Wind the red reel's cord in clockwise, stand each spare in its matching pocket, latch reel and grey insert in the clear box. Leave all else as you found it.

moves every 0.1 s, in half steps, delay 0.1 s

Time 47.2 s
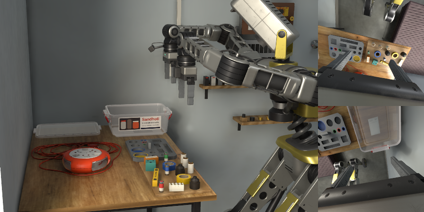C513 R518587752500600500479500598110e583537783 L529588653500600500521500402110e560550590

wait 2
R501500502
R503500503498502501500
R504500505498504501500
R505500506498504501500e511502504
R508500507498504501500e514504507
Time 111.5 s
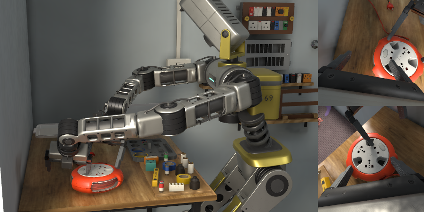C513 R456634606478580443407500536110e489578705 L432632593485577562599512510110e512582563

L483504512
L484506514
L484506514
L485506516
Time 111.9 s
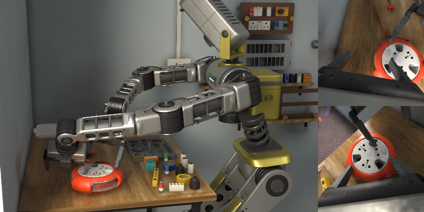C513 R456634606478580443407500536110e489578705 L431632595485577562599512510110e510582566

L487506515
L489506514
L489506514
L490506516
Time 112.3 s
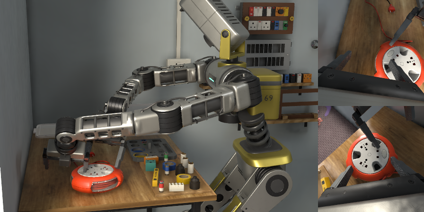C513 R456634606478580443407500536110e489578705 L430632596485577562599512510110e509582567

L490506518
L492506517
L494506516
L493506514
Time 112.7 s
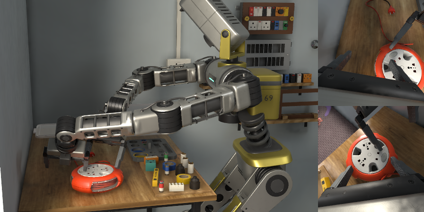C513 R456634606478580443407500536110e489578705 L430632599484577562599512510110e509582568

L494506516
L495506518
L495506518
L498506519
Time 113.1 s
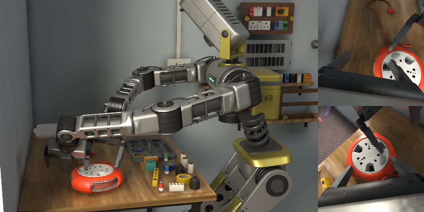C513 R456634606478580444407500536110e489578705 L430632601485577562599512509110e510582567

L498506519
L496508515
hold
hold
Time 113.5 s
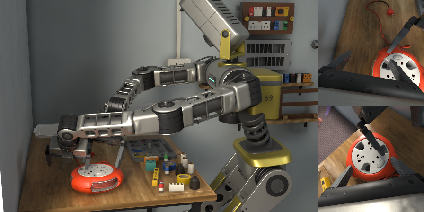C513 R456634606478580444407500536110e489578705 L431632603485577562599512509110e510582566

hold
L507508521
L521506532e523496463
L535508534
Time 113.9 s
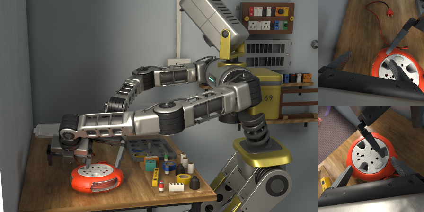C513 R456634606478580444407500536110e489577705 L432632605484577562599513510109e511582565

L542510525
L546510514
L547510503
L544510491
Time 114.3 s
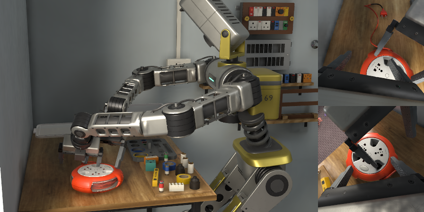C513 R456634607478580444407500536110e489577705 L441632608483577562599513510109e517581556

L538508476
L525506462
L516506458
L503506453
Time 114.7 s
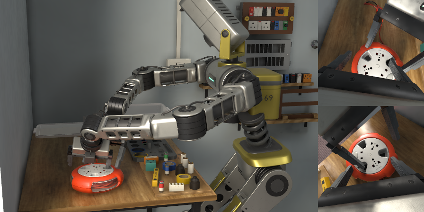C513 R456634607478580443407500536110e489577705 L448632602483576562599513510109e525581548

L495506454
L492506468
hold
hold
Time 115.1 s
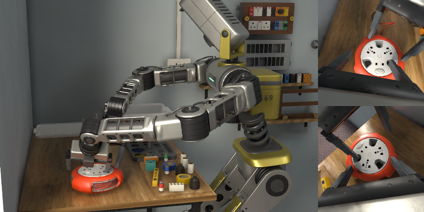C513 R456634606478580443407500535110e489577705 L448632595484576563599513511110e526581547

hold
hold
hold
hold
